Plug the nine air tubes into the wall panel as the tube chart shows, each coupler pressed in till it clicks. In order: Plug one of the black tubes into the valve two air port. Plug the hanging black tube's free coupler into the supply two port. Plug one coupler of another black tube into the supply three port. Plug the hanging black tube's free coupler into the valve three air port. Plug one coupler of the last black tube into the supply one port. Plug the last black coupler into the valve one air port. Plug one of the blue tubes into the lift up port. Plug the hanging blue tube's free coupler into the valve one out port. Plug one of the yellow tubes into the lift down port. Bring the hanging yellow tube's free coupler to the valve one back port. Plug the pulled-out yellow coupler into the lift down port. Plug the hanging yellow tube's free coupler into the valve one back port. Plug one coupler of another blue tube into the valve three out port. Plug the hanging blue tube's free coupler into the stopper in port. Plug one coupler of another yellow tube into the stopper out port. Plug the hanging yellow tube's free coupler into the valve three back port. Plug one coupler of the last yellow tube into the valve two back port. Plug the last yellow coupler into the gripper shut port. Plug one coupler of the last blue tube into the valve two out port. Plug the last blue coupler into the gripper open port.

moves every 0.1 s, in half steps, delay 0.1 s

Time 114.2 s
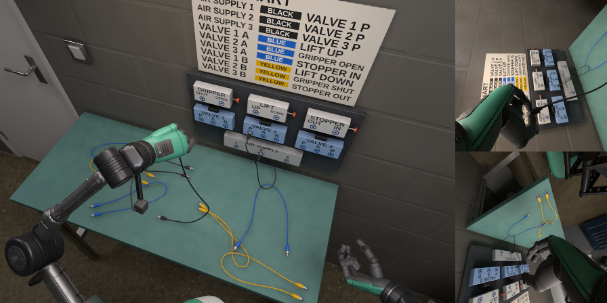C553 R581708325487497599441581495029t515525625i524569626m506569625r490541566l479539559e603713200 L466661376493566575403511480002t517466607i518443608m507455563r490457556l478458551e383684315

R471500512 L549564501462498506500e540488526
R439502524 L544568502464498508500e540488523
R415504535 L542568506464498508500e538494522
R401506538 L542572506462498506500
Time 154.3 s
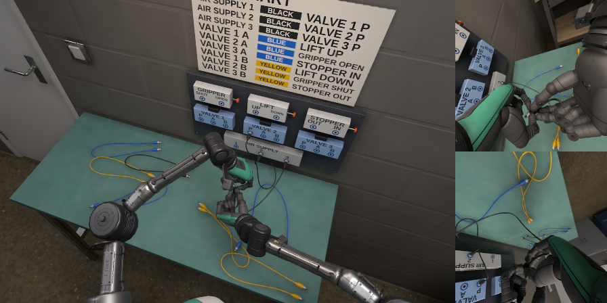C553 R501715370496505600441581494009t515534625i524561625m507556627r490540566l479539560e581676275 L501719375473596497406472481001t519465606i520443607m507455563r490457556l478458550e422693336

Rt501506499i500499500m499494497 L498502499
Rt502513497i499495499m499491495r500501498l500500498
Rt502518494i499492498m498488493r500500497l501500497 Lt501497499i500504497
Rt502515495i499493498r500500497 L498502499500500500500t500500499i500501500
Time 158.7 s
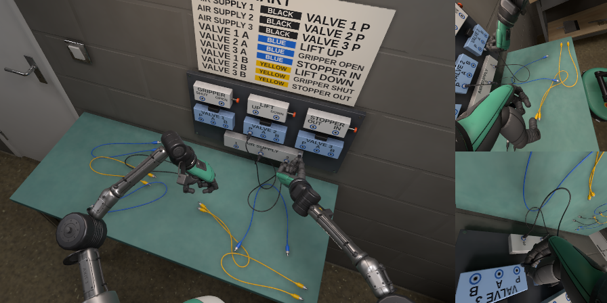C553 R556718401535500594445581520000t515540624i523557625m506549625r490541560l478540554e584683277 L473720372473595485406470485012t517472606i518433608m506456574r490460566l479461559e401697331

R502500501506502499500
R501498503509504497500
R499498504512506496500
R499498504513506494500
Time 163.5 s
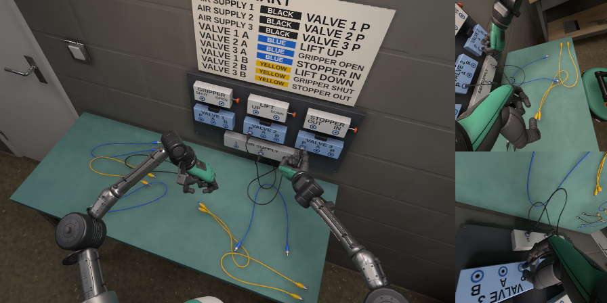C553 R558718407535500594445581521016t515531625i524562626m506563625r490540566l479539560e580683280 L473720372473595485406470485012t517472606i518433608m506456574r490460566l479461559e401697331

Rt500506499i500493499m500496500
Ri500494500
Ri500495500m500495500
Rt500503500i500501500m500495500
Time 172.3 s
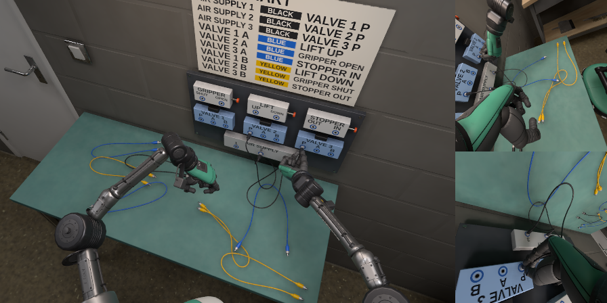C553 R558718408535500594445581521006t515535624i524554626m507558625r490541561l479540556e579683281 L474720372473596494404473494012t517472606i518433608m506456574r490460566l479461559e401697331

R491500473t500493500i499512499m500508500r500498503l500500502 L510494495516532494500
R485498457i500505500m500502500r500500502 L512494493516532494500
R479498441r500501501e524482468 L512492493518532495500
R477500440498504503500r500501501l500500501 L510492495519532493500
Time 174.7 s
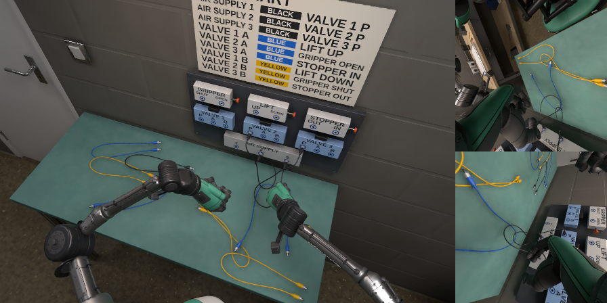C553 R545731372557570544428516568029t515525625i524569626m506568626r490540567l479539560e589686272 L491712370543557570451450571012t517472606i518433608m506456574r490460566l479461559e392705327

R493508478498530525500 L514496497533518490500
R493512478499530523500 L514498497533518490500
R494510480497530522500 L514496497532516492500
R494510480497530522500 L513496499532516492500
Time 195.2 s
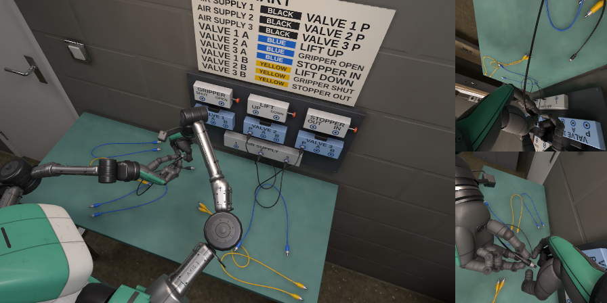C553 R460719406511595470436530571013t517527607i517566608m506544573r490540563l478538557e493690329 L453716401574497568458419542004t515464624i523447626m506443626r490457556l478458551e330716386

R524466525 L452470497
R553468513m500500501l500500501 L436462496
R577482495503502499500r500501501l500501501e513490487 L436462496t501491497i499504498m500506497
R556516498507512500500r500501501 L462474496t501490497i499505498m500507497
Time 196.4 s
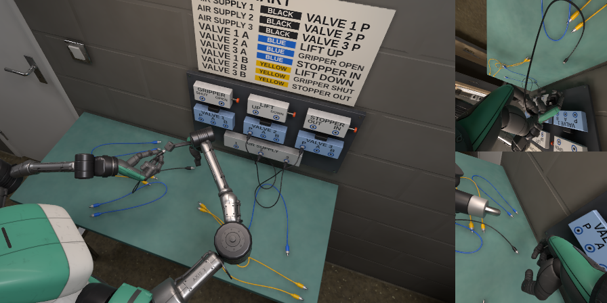C553 R467740420501599487474512596013t518527607i517567608m506544574r490540566l479539560e500698324 L439708400573497568458419541003t515463624i524447626m507443625r490457556l478458551e317713384

R474560543517534499500e487518520
R478544538513526499500e483512522
R484528528510520499500e487504513
R491516518507512500500
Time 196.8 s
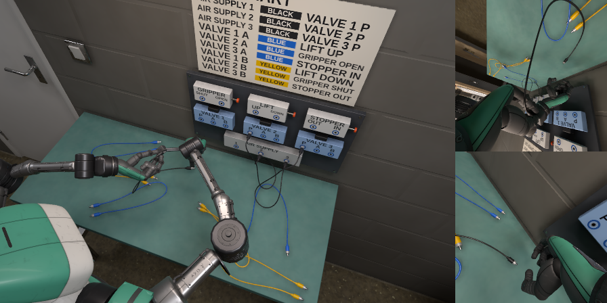C553 R463752429500600498496502600013t518527607i517567608m506544574r490540566l479539560e498701327 L439709400573497568458419542003t515463624i524447626m507443625r490457556l478458551e317713384

R496508507504506501500
R498504503
hold
hold
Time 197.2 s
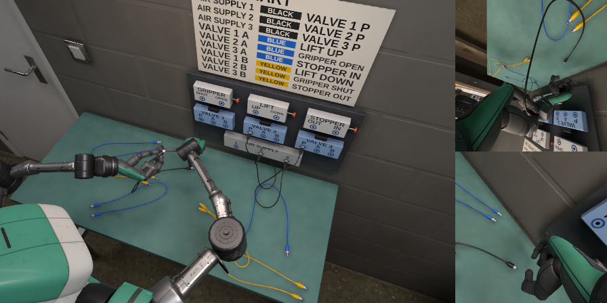C553 R462754431500600500500500600013t518527607i517567608m506544574r490540566l479539560e496702328 L439708400573497568458419542003t515463624i524447626m507443625r490457556l478458551e317713384

hold
hold
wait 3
R497534505500496500500
R492570509500492500500
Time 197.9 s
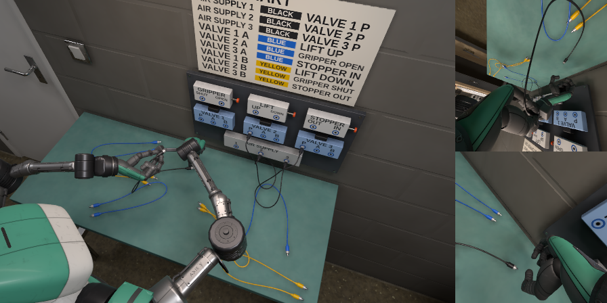C553 R462753431500600500500500600013t518527607i517567608m506544574r490540566l479539560e496702328 L439708400573497568458419542003t515463624i524447626m507443625r490457556l478458551e317712384

R491588511500492500500
R494582513501492498500
R496562507e489524510
R497538501e495510504
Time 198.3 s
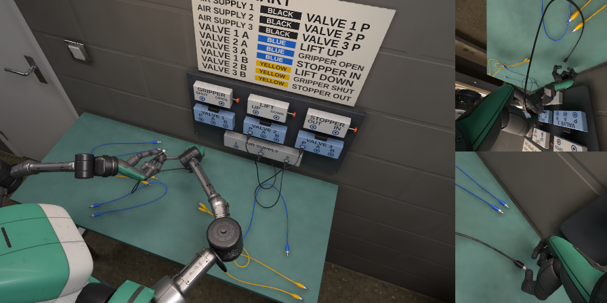C553 R461768433500600500495500600013t518527607i517567608m506544574r490540566l479539560e494710331 L439709400573497568458419542003t515463624i524447626m507443625r490457556l478458551e317713384

R498520499
R500516500
R500508500
hold
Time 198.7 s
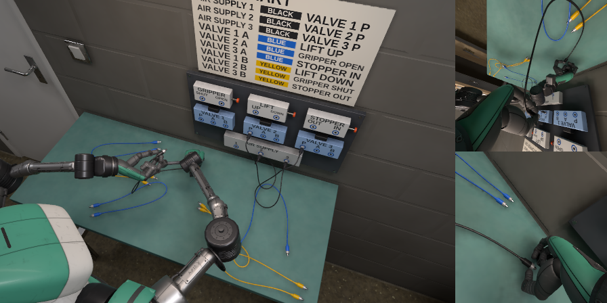C553 R460776433501600500494500600013t518527607i517567608m506544574r490540566l479539560e493712332 L439708400573497568458419542003t515463624i524447626m507443625r490457556l478458551e317713384

hold
R501502498
R500506500
R500506500
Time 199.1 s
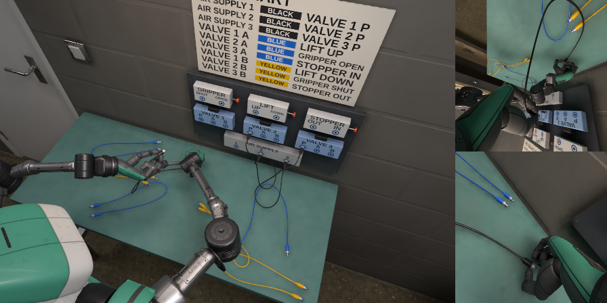C553 R460777433501600500494500600013t518527607i517567608m506544574r490540566l479539560e493712331 L439708400573497568458419542003t515463624i524447626m507443625r490457556l478458551e317713384

hold
hold
Rt500505500i500496501
hold
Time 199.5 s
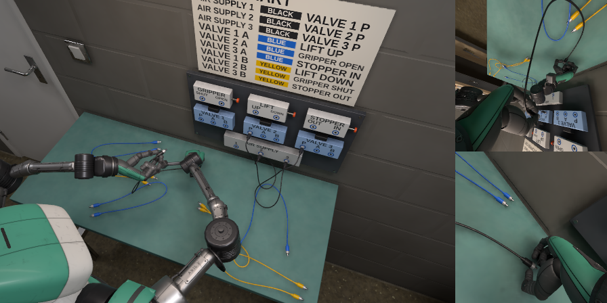C553 R460777433500600501494499600013t518527606i518566607m506544574r490540566l479539560e493712331 L439708400573497568458419542003t515463624i524447626m507443625r490457556l478458551e317713384

Ri500496501
Rt500502500i500496501
Ri501496501
R499502497t500502500i501495500 Lt500491497m499508496
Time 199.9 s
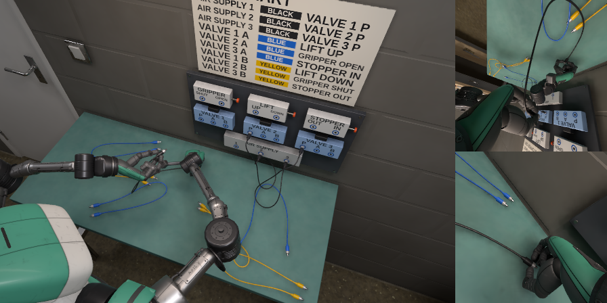C553 R460777434500600501494499600006t518532606i518562607m506544574r490540566l479539560e493712332 L439708400573497568458419542003t515463624i524447626m507443625r490457556l478458551e317713384

Rt500503500i500495500
R501502498t500502500i499500500
Rt500502498i500498499m500500499l500500499
Rt501505496i501495497m500500497r500500497l500500497
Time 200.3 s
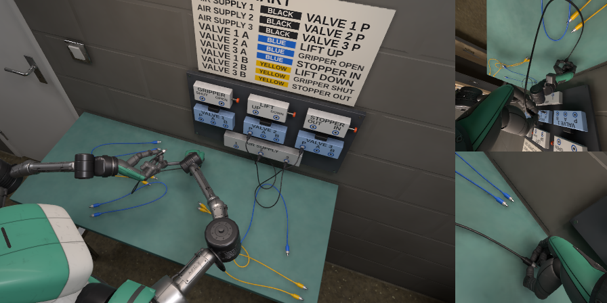C553 R460777433500600501494499600002t517534607i518558608m506544574r490540566l479539560e493712331 L439708400573497568458419542003t515463624i524447625m506443625r490457556l478458551e317713384

Rt501508496i502491496l501500497
Rm500500497r500500497
Rt501508497m500500497r500500497l501501498
Ri501492496m500500497l501501498
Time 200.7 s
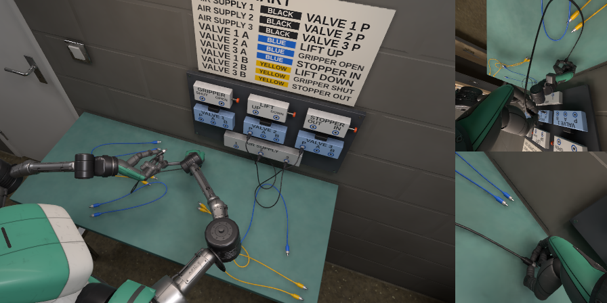C553 R460777433501600500494500600001t518535605i519557607m506544571r490540563l479539557e493712331 L439708400573497568458419542003t515463624i524447625m506443625r490457556l478458551e317713384

R498498499t501509496m500500497r500500497l500500498
R498494499m500500497r500501497l500500498
R500486500
R500472500m500500497r500501497l500501498
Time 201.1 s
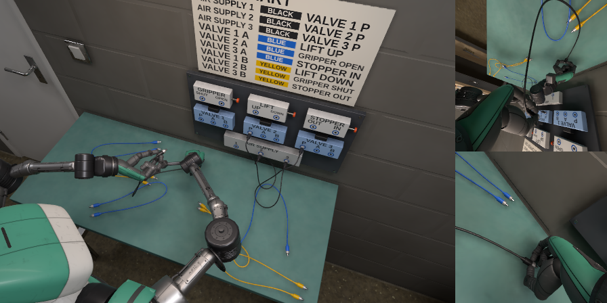C553 R460777433501600500494500600001t517535606i519557607m506544568r490540560l479540554e493712331 L439708400573497568458419542003t515463624i524447625m506443625r490457556l478458551e317713384

R500454500
R500434500
R507422490497496501500m500501498r500501499l500501499
R515420467493486500500e524462475 Lt501489497i499505498m500506498
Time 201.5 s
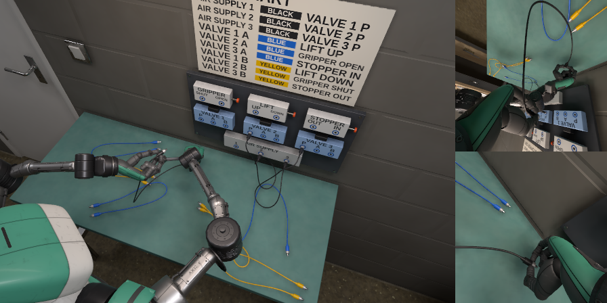C553 R460767433501600501494500600001t517535606i519557607m506544564r490541557l478541552e494708331 L439708400573497568458419542003t515463624i524447625m506443625r490457556l478458551e317713384

R522420448488478500500 L501498503500496500500
R526418438486476500500r499501499 L501492510499486502500
R528418435486474500500 L502490516499474502500
R530416436486472500500 L503488521499468502500
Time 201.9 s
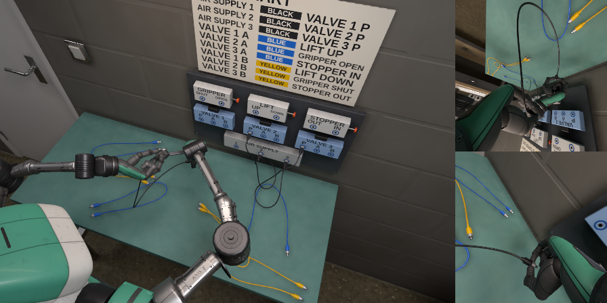C553 R464750424501600494481506598001t517535606i519557607m506545563r490542556l478542551e500701324 L439708401570498571457419540003t515463624i524447625m506442626r490457556l478458551e318712384

R529416438486472500500 L504486524499464502500
R527414436484474502500e513466473 L504484524499462502500
R525414435484474499500 L504484524499464502500
R527414436484474499500 L503486521497468501500
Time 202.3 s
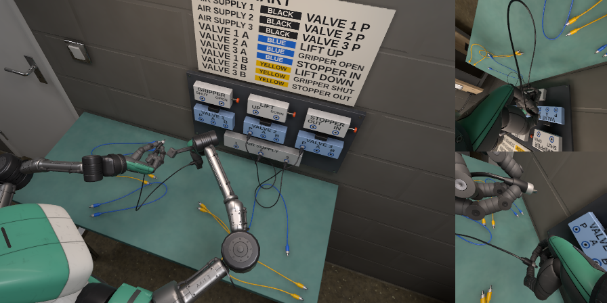C553 R470733410503599485462515591001t517535606i519557607m506545563r490543556l478542551e504696317 L439705407550499587449419529003t515463624i524447625m506442626r490457556l478458551e328709387

R527416436484474499500 L502490516498474499500
R527416436486474500500
R526418438486474500500
R523422443486476500500 L498498499
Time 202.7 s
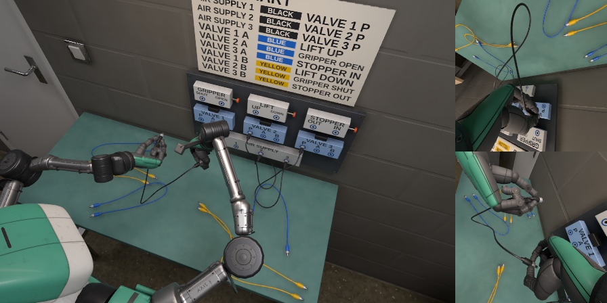C553 R475717397507597477448523582001t517535606i519557607m506545563r490543556l478542551e506690313 L439703411534500594445419520003t515463624i524447625m506442626r490457556l478458551e335706387

R517442456488482500500e493474500
R509470479e495482497
R503492495
hold
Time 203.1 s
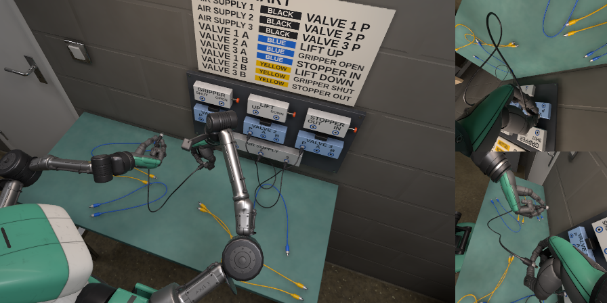C553 R480703386511595471436529572001t517535606i519557607m506545563r490543556l478542551e505686311 L439703411534500594444419520003t515463624i524447625m506442626r490457556l478458551e335706387

hold
hold
hold
B500497500
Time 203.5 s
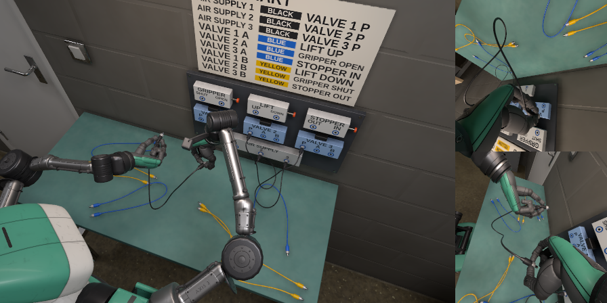C553 R480703387511595471436529571001t517535606i519557607m506545563r490543556l478542551e505685312 L439703411534500594445419520003t515463624i524447625m506442626r490457556l478458551e335706388

B500489500
B500477500
B500466500
B500456500
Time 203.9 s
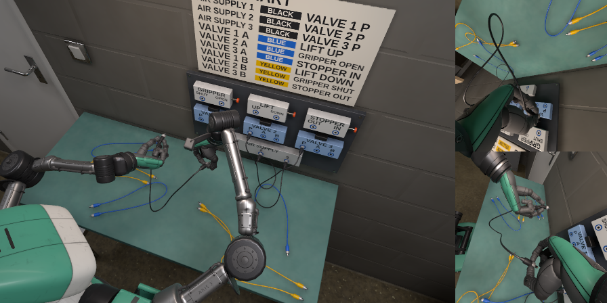C553 R483702385511595470437530571001t517535606i519557607m506545563r490543556l478542551e509685310 L442703410534500594444420520003t515463624i524447625m506442626r490457556l478458551e340706386

B499449499
B499446500
B500445500
B500447500
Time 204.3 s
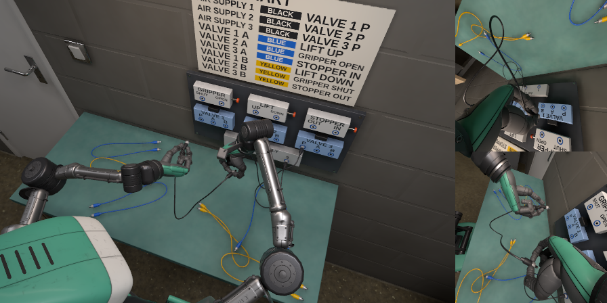C553 R504703378511595471437529572001t517535606i519557607m506545563r490543556l478542551e529685303 L463703402534500594445419520003t515463624i524447625m506442626r490457556l478458551e359706379

B499452500
B499460500
B500470500
B500483500
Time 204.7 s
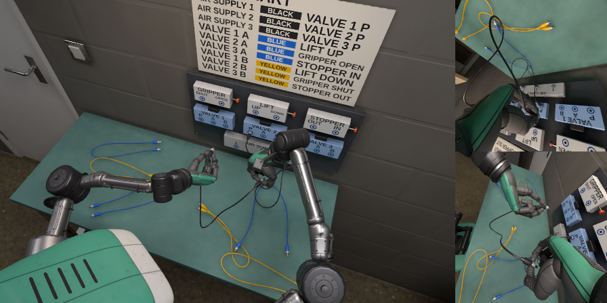C553 R524703370510595471436529572001t517535606i519557607m506545563r490543556l478542551e548686296 L483703395534500594445419520003t515463624i524447625m506442626r490457556l478458551e378706372

hold
hold
hold
hold
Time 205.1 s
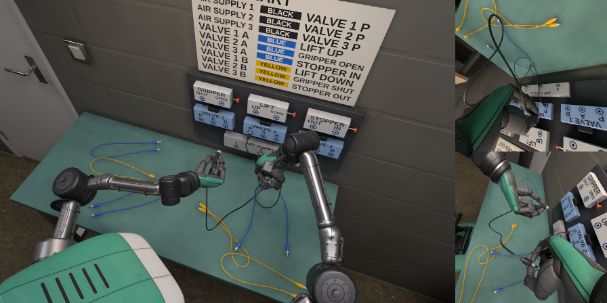C553 R527703369511595471437529572001t517535606i519557607m506545563r490543556l478542551e552686294 L486703394534500594444419520003t515463624i524447625m506442626r490457556l478458551e382706370

hold
hold
hold
L502530508
